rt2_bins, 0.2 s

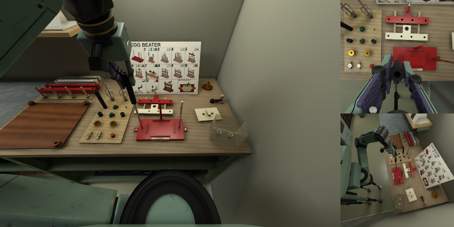R 550 135 279, 31 0 -95, 1 -100 0, 19. Base. Head 0 48. Camera 235 0 474, 67 0 -74, 0 -100 0

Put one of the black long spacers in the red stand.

0 128 128 126 128 128 128 236 128 128 128 128 128
